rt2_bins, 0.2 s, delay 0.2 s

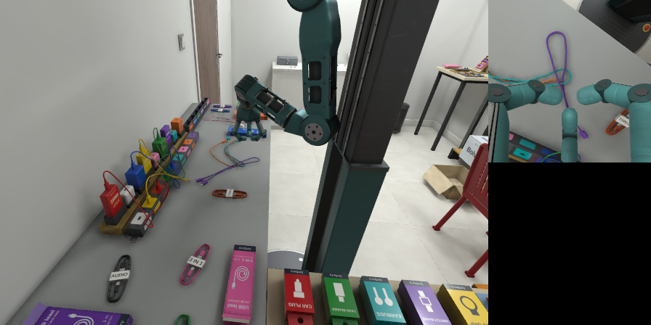R 221 -184 127, -3 -6 -100, 2 100 -6, 19, tips 0 -18 137, 16 9 137, -15 9 136. Base. Camera 210 721 580, 3 -85 -53, -100 -4 1

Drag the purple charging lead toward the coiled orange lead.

0 123 126 98 133 128 125 222 128 128 128 128 128 128 128 128 128 128 128 128
